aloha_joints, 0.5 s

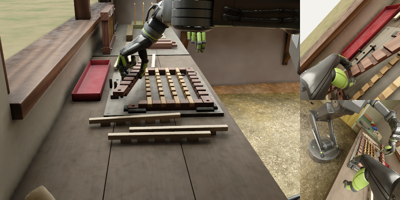R joints 84 64 -85 72 124 -97 -100, 441 -386 83, 0 0 -100, -35 94 0, 43, tips 15 18 124, 24 75 125, 7 76 125, -10 40 66, -21 39 59. L joints 94 22 -99 89 57 -75 83, 580 60 75, -1 0 -100, -99 -15 1, 25, tips 15 -27 124, 24 -67 126, 7 -67 125, -10 -42 56, -22 -41 51. Torso joints 371. Base. Camera 220 1016 378, 28 -89 -36, -95 -30 -1
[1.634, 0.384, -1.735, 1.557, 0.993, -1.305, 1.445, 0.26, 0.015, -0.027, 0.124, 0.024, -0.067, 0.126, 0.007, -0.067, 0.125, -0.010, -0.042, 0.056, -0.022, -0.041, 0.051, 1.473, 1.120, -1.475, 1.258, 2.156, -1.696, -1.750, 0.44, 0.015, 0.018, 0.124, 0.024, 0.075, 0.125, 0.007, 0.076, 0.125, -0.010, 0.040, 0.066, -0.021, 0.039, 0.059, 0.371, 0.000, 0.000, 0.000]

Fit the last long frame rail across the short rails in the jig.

[1.591, 0.098, -1.748, 1.207, 1.002, -1.367, 1.568, 0.11, 0.017, -0.045, 0.119, 0.023, -0.058, 0.123, 0.006, -0.059, 0.122, -0.010, -0.042, 0.056, -0.021, -0.040, 0.052, 1.479, 1.121, -1.474, 1.264, 2.157, -1.699, -1.740, 0.45, 0.015, 0.018, 0.124, 0.024, 0.075, 0.125, 0.006, 0.076, 0.125, -0.010, 0.040, 0.066, -0.021, 0.039, 0.059, 0.368, 0.000, 0.000, 0.000]
